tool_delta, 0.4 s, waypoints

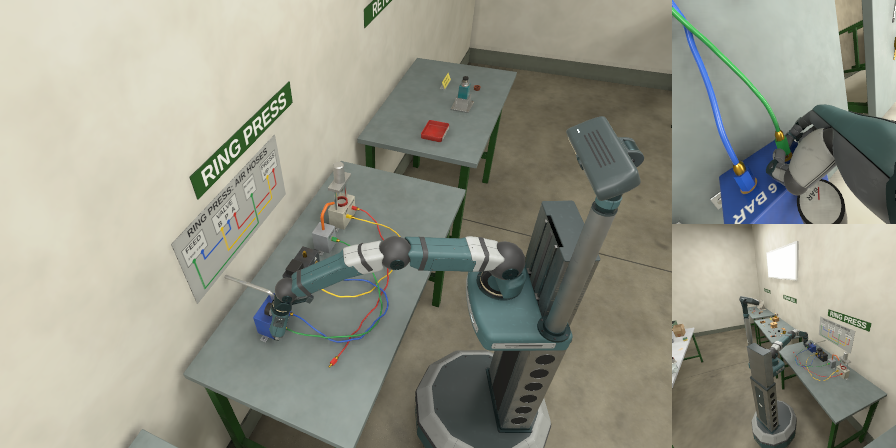R -298 1427 985, -24 77 59, -25 53 -81, 2, tips 23 35 105, 19 59 107, 7 45 63. Base. Camera 1473, -5 70 72, 100 7 0

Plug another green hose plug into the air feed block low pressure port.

R499500499499500500498t499506497i501493497m500501499 B500500500
